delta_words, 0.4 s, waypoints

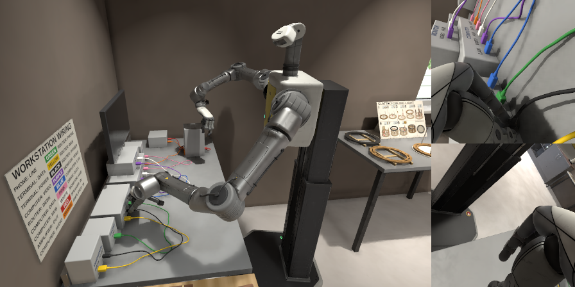R -50 558 1365, -15 98 -14, 69 0 -73, 17, tips 15 27 134, 16 74 135, 7 47 80, -11 44 71. L -373 737 879, -54 84 -8, 15 0 -99, 2, tips 16 -38 135, 17 -64 136, 7 -49 67, -11 -47 60. Base. Camera 776, 1 42 91, 100 -1 0

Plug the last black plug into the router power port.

R right 0 open 1t500500500i500500500m500500500r500500499 L away 1 open 10t499509499i499492499m500501504r500503505 B500500500
